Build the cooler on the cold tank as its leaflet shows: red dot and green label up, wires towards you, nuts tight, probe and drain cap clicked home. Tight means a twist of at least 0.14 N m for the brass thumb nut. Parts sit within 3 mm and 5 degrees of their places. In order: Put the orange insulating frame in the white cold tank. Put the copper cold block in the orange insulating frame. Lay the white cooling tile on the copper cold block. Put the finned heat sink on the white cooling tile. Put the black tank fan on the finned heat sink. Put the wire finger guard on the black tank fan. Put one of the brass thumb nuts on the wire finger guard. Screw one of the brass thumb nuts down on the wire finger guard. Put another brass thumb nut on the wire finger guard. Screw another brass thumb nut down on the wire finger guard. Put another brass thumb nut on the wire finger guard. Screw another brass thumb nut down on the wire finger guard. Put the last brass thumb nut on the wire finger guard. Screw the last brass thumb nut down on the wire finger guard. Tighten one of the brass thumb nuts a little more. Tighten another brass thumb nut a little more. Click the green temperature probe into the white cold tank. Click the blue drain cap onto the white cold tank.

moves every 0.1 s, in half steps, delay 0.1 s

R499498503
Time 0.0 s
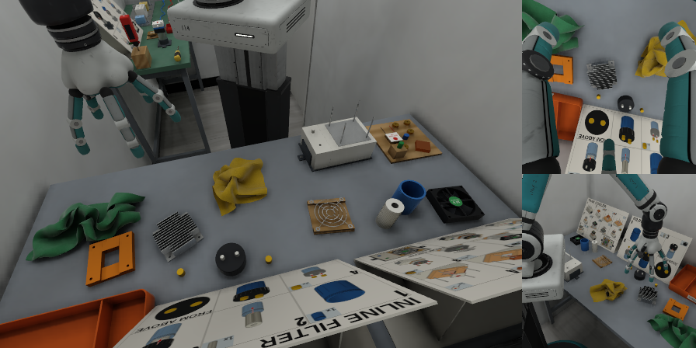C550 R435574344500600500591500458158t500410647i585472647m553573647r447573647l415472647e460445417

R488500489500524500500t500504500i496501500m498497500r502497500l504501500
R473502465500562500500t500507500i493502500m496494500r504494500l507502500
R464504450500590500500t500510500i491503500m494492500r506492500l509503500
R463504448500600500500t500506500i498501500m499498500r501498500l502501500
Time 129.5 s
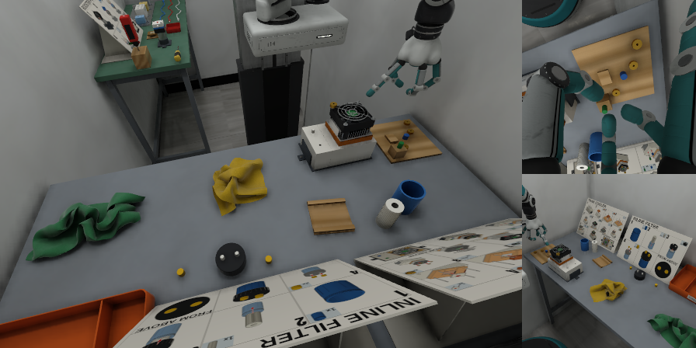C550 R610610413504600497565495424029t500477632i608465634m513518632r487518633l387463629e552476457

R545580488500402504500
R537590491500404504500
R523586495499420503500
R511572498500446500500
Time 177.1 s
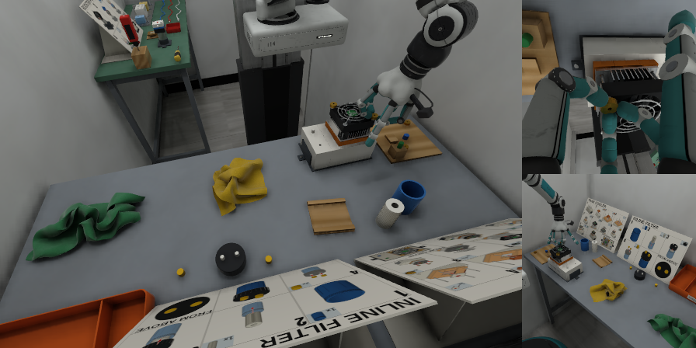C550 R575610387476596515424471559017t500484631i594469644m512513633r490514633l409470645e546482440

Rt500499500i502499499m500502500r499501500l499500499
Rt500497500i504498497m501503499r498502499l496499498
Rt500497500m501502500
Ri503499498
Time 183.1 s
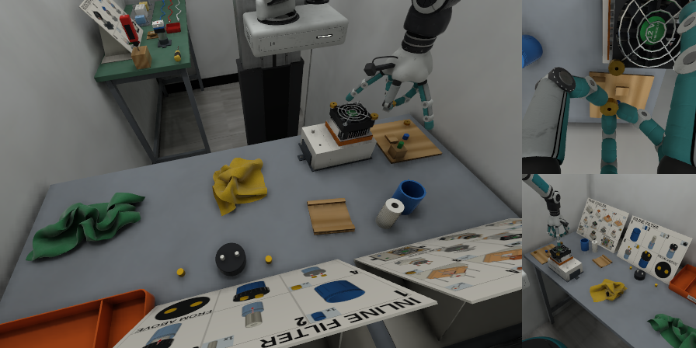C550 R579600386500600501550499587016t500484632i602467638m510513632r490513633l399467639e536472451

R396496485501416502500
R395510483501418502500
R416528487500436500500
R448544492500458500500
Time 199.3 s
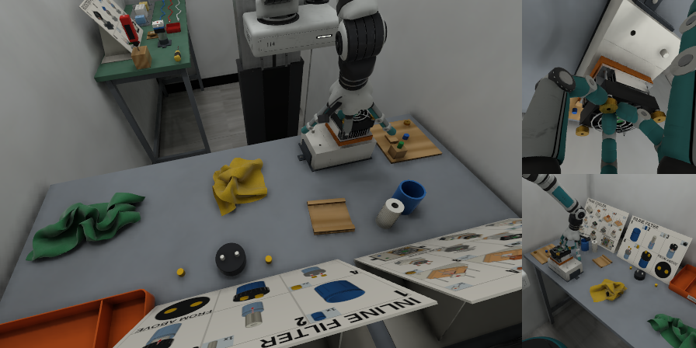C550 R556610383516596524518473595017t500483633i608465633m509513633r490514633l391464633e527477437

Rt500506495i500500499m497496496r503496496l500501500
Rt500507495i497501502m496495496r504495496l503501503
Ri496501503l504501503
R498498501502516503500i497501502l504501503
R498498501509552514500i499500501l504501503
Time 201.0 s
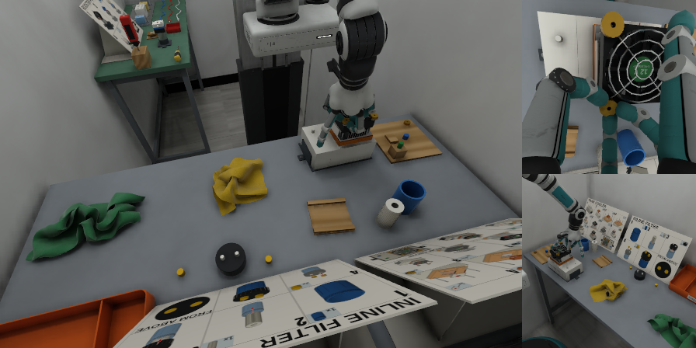C550 R556610383516596524568507427014t500485632i595469643m510511632r491513631l411471645e527477437

R497498502518600524500
R497500502517600527500
R498500504517600527500
R498500504516600525500
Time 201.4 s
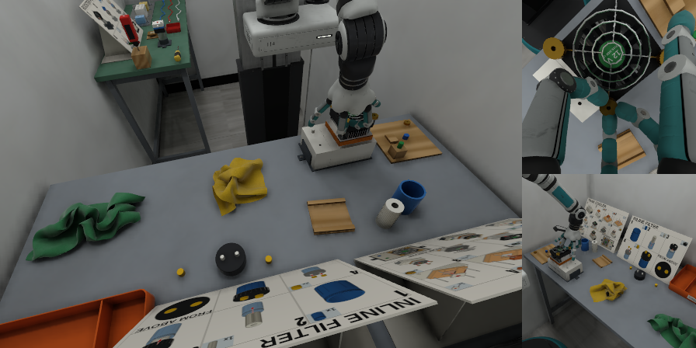C550 R556610383515596524498525403014t500485633i595469643m509511632r492513631l411471645e527477437

R498500504516602525500
R496500505516602525500
R496500505516600525500
R498500504518600524500
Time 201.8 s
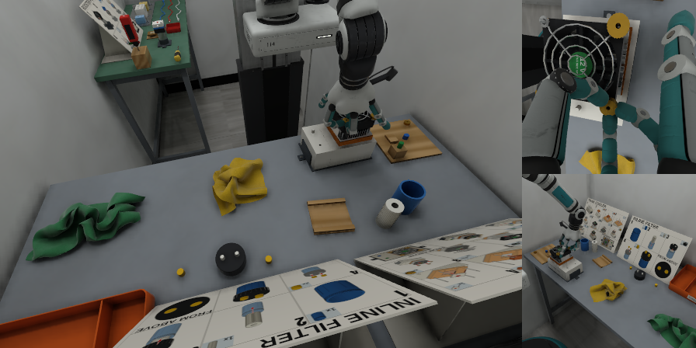C550 R556610382516596524429528435014t500485632i595469643m509511631r492513632l411471645e527477437

R498500504518600524500m494498497r501495497
R498500504517602527500
R498500504517602527500
R499500506516600525500
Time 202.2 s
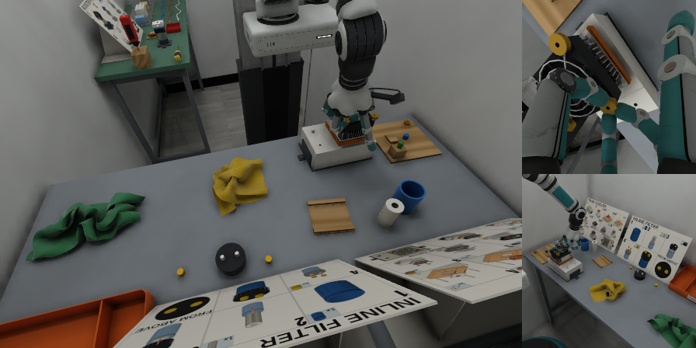C550 R556610382516596524401515504014t500486632i595469643m509512631r490513632l411471645e527477437

R497500507516600525500
R498500504516600525500
R498500504517600527500
R498500504517602527500r504495496
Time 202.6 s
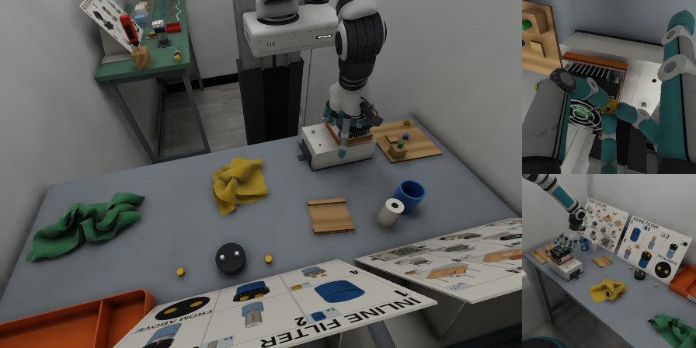C550 R556610382516596524429494571014t500486631i595469643m509512632r490513632l411471645e527477437

R497500507514582522500t500503499i503499498m497498498r502497498
R497500507506542510500t500500501i501500500m499499499r500499500
R497500507501492497500t500499500m500500499r499500500
R499502506493442485500r499501500
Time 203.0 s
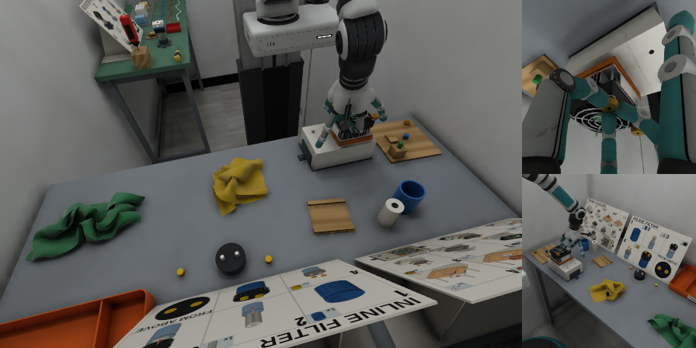C550 R556610382516596524469482593015t500485632i595469643m510513633r490513632l411471645e527477437

R498502504486410478500t500499500m500501499r499502500
R498500504483398473500t500499500i499500500r499502500
R498498504483398473500t500497500i503499498m502503500r499503500l496499498
R499498503483400473500i502499499m502502500r499502500
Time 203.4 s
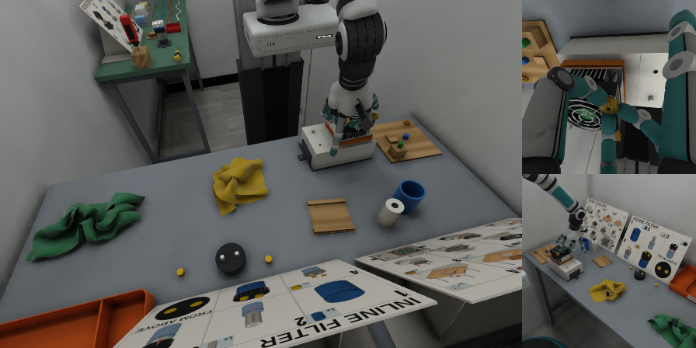C550 R556610383516596525418499557019t500483632i594469643m510514632r489515632l411471645e527477437

R498498501483400473500i503499498
R497498499484400475500l498499499
R497498499484400475500i505498496l493497496
R498498501483398473500i512496491l487496492
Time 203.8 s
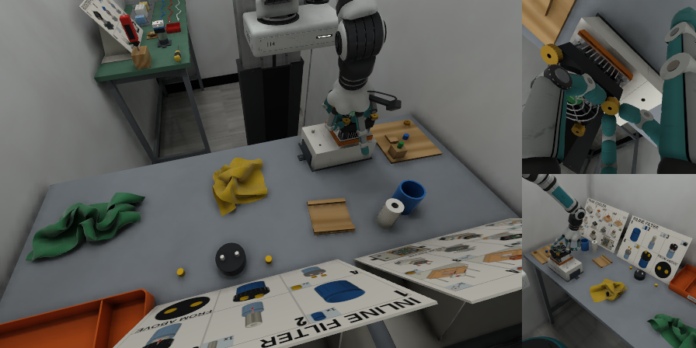C550 R556610383516596525403519486023t500481631i595469643m512516632r488516632l407470643e527477437

R497498502483398473500t500499501i511497492l487496491
R497498502484400475500i513496489l489497491
R498498501484400475500l492497493
R498500501484400475500i508497493l494498495
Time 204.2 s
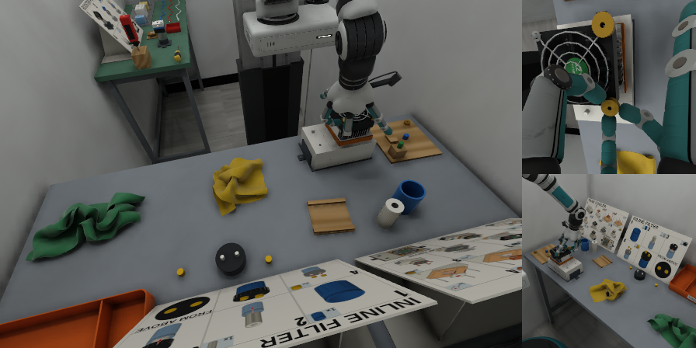C550 R556610383516596524444529423023t500480632i605466636m512516632r488516632l393465634e527477437

R497500502483400473500i506498495
R497498502483400473500i505498495
R498498501484400475500l499500499
R498498501484398475500
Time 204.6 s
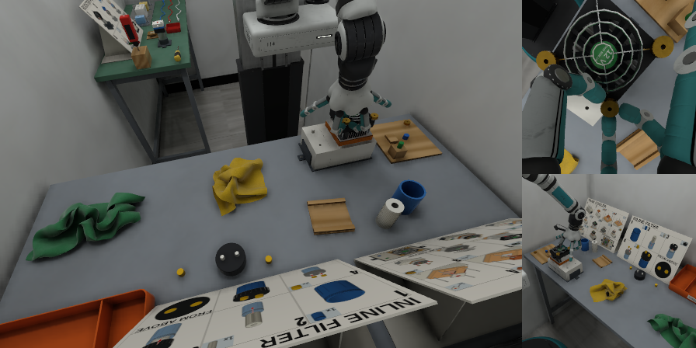C550 R556610383516596524516522404024t500480632i611464631m512516632r488516632l388464630e527477437

R498498501484398475500
R497498502484400475500i501500499
R497498502484400475500
R498498501483400473500
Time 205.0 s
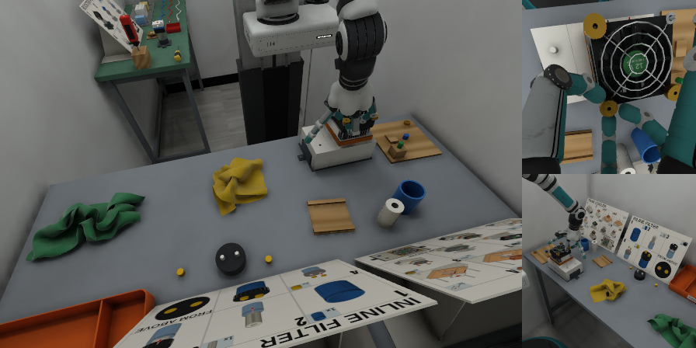C550 R556610383516596525580502440024t500480632i612463629m512516632r488516632l387464629e527477437

R498498501483400473500
R497498502484400475500
R497498502484400475500
R498498501484400475500
